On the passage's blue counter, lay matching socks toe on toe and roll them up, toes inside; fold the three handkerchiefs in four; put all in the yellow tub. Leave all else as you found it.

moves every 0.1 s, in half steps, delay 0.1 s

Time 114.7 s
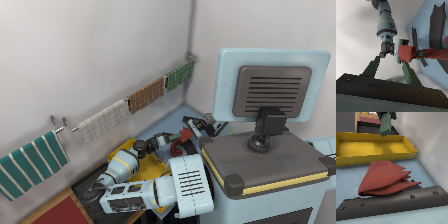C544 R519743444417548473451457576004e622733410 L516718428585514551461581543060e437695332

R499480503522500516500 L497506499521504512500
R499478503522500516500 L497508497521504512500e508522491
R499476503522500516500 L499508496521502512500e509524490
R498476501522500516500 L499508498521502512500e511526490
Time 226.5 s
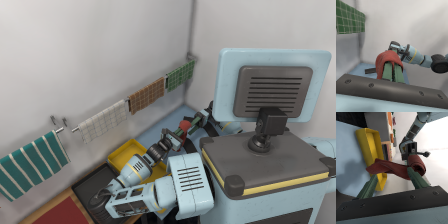C544 R534722444427516433496402481079e616724417 L524706434566501575575509434004e441706331

R501506502523494530500 L502494499
R503508501523494530500 L502494499497500499500
R502506499525494530500 L502492499497500499500
R502508499525494530500 L502492499499500496500
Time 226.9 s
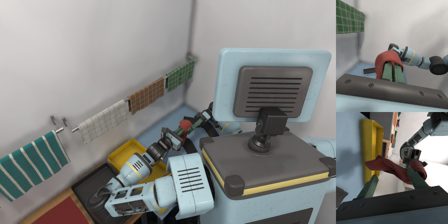C544 R534723444428513432518409464077e615724416 L525705433566502575574506434004e441705332

R500508500525496530497 L502494499499500496500
R500506500524496528500 L502494499
R502506499524496528500 L502492499497500499500
R503508501525496530500 L502492499497500497500
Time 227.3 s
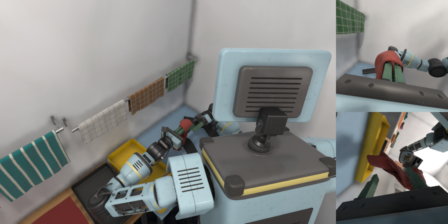C544 R535725444428510432540425447074e615725416 L525703433566502575575504434004e441705332

R501508502523496530500 L502494499
R500506500523496530500 L502494499499500496500
R500506500525496530497 L502492499497500497500
R502508499525498530500 L502492499
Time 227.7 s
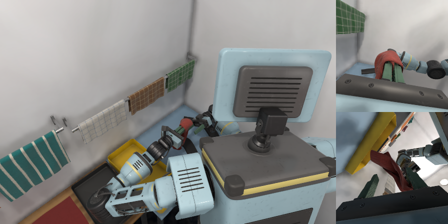C544 R535727444428506431556447437074e614724416 L526702433566501575575501434004e441705332

R502508499525498530500 L502492499497500499500
R500508500525498530500 L502494499
R501506502525498530500 L502494499499500496500
R501508502525498530500 L500494500
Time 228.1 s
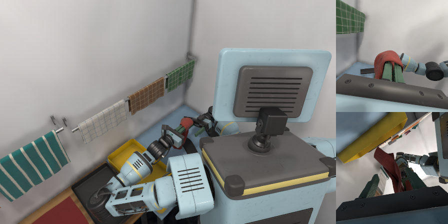C544 R535728444428504431565469430071e613725415 L526700433566502575575499434004e441705333

R502508499523498530500 L500494500497500497500
R502506499522498528500 L502492499
R500504500514500516500
hold
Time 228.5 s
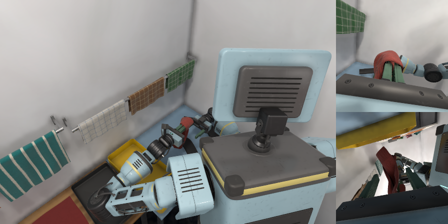C544 R535730444428500430570497428071e613724415 L526699433566502575575497434004e441706333

hold
R500500500500500500500
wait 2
R499478503e510498509 L500500500499500498500
R496456506e516494516
R496448506 L503500501497500499500
